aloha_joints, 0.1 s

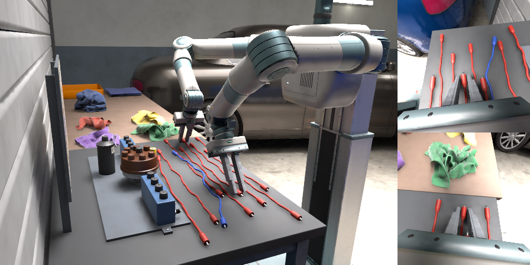R joints 91 40 -128 119 70 -91 -2, 468 -363 17, -4 -55 -84, -100 7 0, 22. L joints 93 14 -128 109 85 -87 9, 488 190 17, -3 55 -84, 100 7 1, 22. Torso joints 738. Base. Camera 964 982 471, -38 -88 -28, -92 39 2
[1.622, 0.251, -2.227, 1.895, 1.485, -1.523, 0.151, 0.17, 1.596, 0.701, -2.227, 2.077, 1.220, -1.591, -0.027, 0.17, 0.738, 0.000, 0.000, 0.000]

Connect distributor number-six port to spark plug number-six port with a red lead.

[1.620, 0.250, -2.229, 1.891, 1.484, -1.521, 0.150, 0.00, 1.592, 0.703, -2.227, 2.069, 1.222, -1.581, -0.038, 0.00, 0.737, 0.000, 0.000, 0.000]
